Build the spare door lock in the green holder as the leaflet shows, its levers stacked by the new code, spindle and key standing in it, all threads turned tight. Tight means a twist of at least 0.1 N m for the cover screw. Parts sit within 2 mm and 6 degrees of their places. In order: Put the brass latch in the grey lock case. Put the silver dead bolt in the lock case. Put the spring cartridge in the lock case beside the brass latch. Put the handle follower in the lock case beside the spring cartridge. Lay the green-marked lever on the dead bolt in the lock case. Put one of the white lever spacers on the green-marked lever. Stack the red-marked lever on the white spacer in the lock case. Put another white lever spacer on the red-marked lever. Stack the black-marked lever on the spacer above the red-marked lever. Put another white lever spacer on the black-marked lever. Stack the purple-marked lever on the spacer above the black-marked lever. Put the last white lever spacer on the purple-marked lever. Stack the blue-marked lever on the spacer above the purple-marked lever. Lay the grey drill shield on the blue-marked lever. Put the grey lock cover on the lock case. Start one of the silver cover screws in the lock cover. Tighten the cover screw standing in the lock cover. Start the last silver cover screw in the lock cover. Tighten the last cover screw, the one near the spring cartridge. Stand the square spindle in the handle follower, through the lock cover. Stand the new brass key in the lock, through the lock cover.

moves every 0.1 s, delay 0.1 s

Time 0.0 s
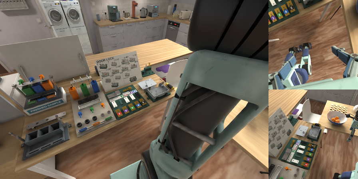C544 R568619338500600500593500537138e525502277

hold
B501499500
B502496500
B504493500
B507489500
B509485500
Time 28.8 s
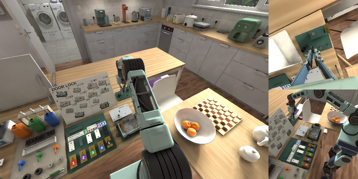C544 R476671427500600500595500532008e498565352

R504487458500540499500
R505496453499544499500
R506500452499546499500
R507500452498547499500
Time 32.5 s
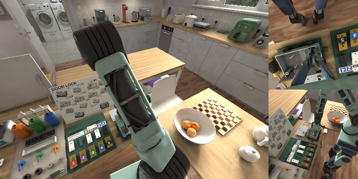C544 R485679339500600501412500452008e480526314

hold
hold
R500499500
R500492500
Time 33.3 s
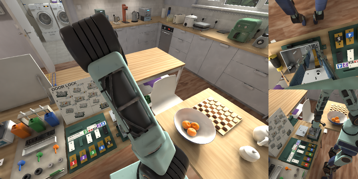C544 R485671340499600501414499449032e479522307

R490495542501472501500
R489501549500468501500
R489501549500468502500
R488500550501467502500
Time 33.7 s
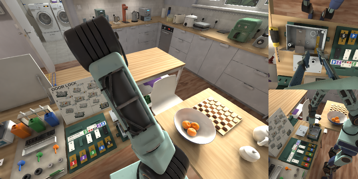C544 R481668358498600500442499419032e479523309

R488500549502468502500
R488500549502467503500
R489501549501467503500
R489501550501467502500
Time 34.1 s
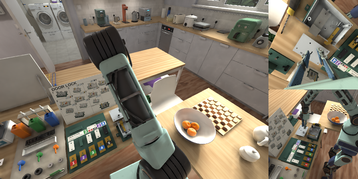C544 R476668380495600500488499401032e482530321

R488500549500467502500
R488500550500467503500
R489500550500468503500
R489500550501468503500
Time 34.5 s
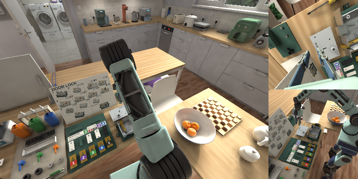C544 R472668401494600496537498407032e485542334

R488500548501469503500
R490500544501471502500
R491501539501475502500
R493504530501481502500
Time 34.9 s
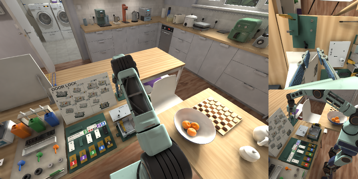C544 R467668420494599492574499433032e489561347

R495508521501487501500
R497509512501493501500
R499507505
R500504502
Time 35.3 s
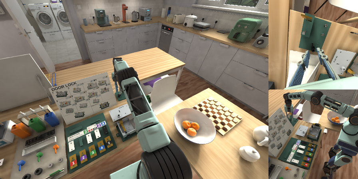C544 R466671428495599491584500446032e492579352

hold
R499500500
hold
R499500500500500500496
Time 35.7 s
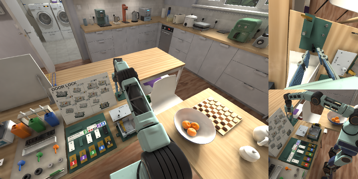C544 R466672428494599491584500446032e492579353

R500505500
R501511499
R501514499
R500514500
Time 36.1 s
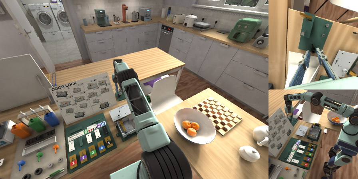C544 R466675428494599491584500446028e492581353

R499511500
R500507500
hold
R500501500
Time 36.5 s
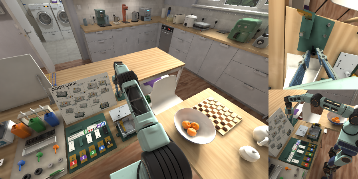C544 R466679428494599491584500446028e492584353

R500500500500500500472
hold
R500500500
hold
hold
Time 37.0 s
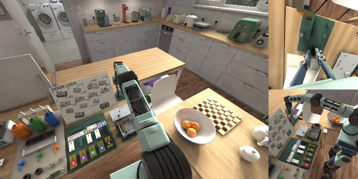C544 R466679428494599491584500446019e492584353

hold
hold
hold
R500492500
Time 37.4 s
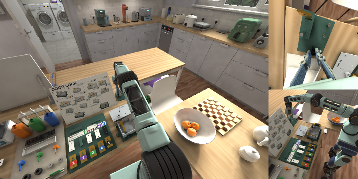C544 R466679428494599491584500446018e492584353

R500482500
R500469498500499500500
R502463493500497500500
R505466481500492500500
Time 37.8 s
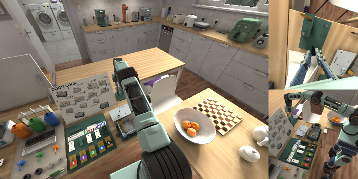C544 R466670427494599491585500447018e492578352

R509475467500487500500
R512488458500484499500
R514496453499482499500
R514500452499481499500
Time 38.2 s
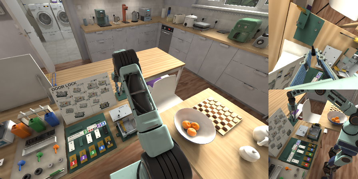C544 R470661413496600491594501465018e492554345

R514500453499481500500
R514500453499481500500
R515500454499482499500
R514500452499481499500
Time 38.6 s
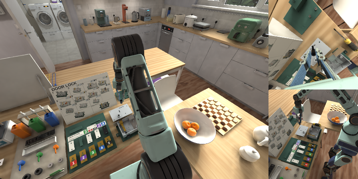C544 R476661392499600491600501493018e494537335

R514499452499481500500
R514499453499482500500
R514499454499482499500
R514500454499482499500
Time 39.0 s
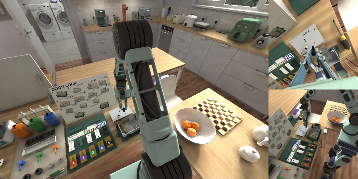C544 R482661372502600491598500521018e498526326

R514500454499482500500
R514499456499482500500
R513501458499483500500
R510506467499487499500
